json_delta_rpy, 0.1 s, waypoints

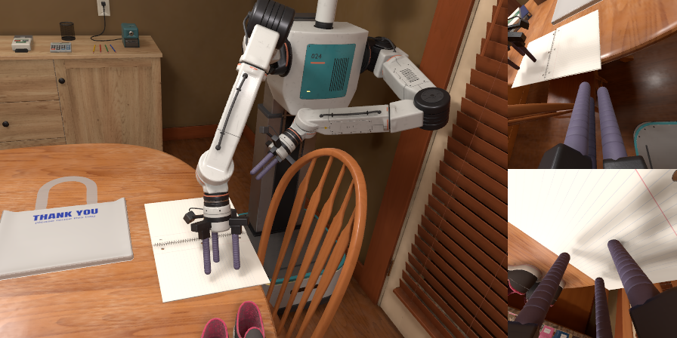R 622 -524 783, 40 -2 -92, -92 4 -40, 69. L 292 -308 832, 21 -78 -58, -97 -10 -21, 16. Camera 1391 -787 1534, -80 34 -50, 35 93 8

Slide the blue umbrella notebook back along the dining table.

{"right": {"position": {"x": 38.8, "y": -20.2, "z": -7.6}, "rotation": {"roll": -0.7, "pitch": -2.3, "yaw": -2.5}}, "left": {"position": {"x": 1.5, "y": -0.8, "z": -0.7}, "rotation": {"roll": 0.0, "pitch": 0.1, "yaw": 0.0}}}
